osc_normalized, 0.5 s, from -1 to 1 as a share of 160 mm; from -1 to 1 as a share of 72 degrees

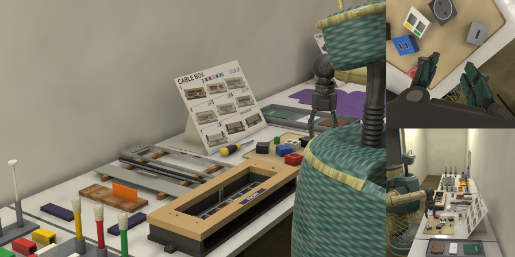R 583 -482 93, -1 1 -100, -75 -66 0, 59. Base. Camera -621 964 698, 77 -57 -30, -60 -80 -2

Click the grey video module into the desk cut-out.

[0.121, -0.483, -0.076, 0.003, 0.007, 0.043, -0.05, 0.000, 0.000, 0.000]
